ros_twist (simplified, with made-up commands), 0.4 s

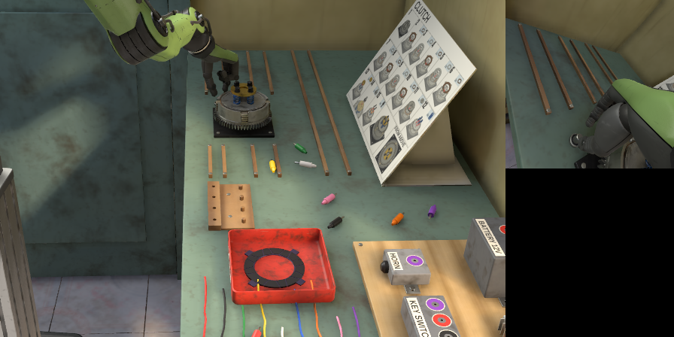R 457 -459 45, 2 -5 -100, 73 -68 5, 9, tips 15 30 125, 15 64 126, 6 43 74, -10 40 66. Base. Camera -1148 -604 814, 85 3 -53, 5 -100 3

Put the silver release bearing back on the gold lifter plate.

twist: {linear: {x: -0.002, y: 0.001, z: -0.018}, angular: {x: 0.00, y: 0.00, z: 0.00}}
gripper: {position: 0.009}
thumb: {thumb_x: 0.000, thumb_y: 0.000, thumb_z: 0.000}
index: {index_x: 0.000, index_y: 0.000, index_z: 0.000}
middle: {middle_x: 0.000, middle_y: 0.000, middle_z: 0.000}
ring: {ring_x: 0.000, ring_y: 0.000, ring_z: 0.000}
cmd_vel: {linear: {x: 0.000, y: 0.000}, angular: {z: 0.000}}
